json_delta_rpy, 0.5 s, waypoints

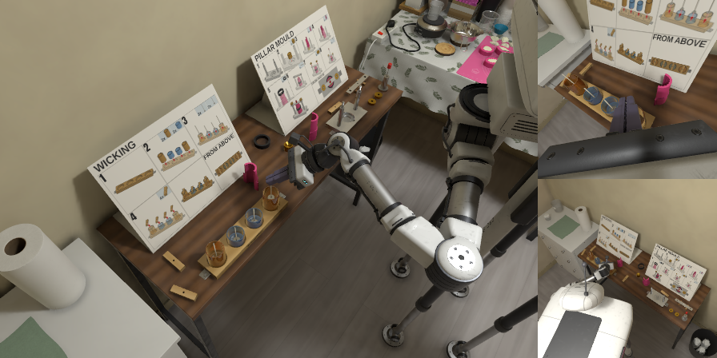R 707 178 138, 77 25 -59, 30 -95 0, 1. Base. Camera 528 782 961, 18 -58 -79, -96 -30 0

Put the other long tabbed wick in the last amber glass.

{"arm": {"position": {"x": 0.2, "y": 0.3, "z": -40.2}, "grip": 0.00}, "base": {"forward": 0.1, "left": -0.1, "turn_left": 0.0}}
